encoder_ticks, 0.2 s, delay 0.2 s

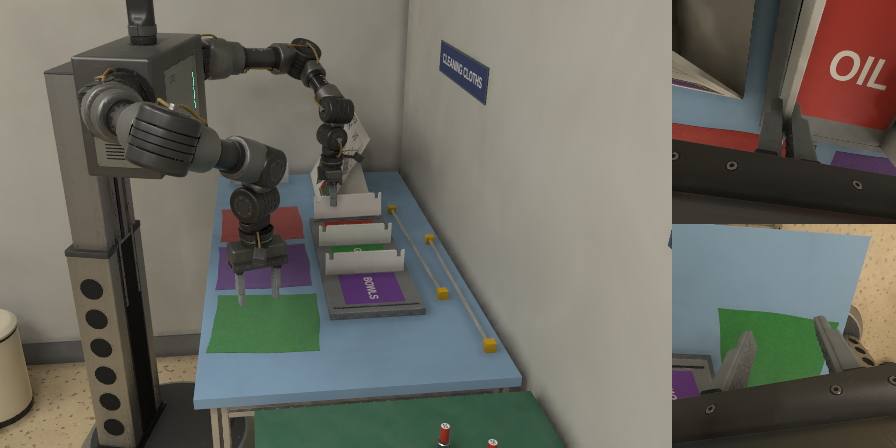R joints 103 56 -125 126 -66 -8 36, 391 -370 974, 0 0 -100, -86 -51 1, 60. L joints 85 51 -117 106 -61 -13 -23, 451 369 884, 2 1 -100, 23 -97 0, 5. Torso joints 835. Base. Camera 680 -1509 1662, -11 91 -41, 99 12 1
3223,2688,626,3486,1292,1961,2455,60,3014,2624,722,3257,1355,1903,1786,5,835,0,0,2048

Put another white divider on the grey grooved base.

3223,2688,626,3486,1292,1961,2455,60,2999,2621,721,3249,1368,1894,1779,0,835,0,0,2048
